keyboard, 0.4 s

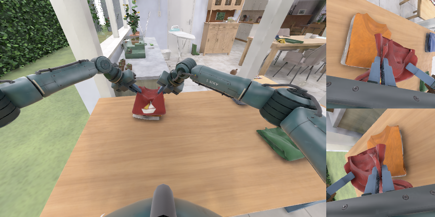R -10 322 529, -45 76 46, 84 54 -7, 8. L -129 321 539, 52 76 38, 84 -53 -8, 5. Base. Head 0 39. Camera 1305, 0 63 78, 100 0 0

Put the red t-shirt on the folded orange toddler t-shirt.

R> a10 f2 w29 i1 e1 L> a9 f2 w29 i1 q1 x3
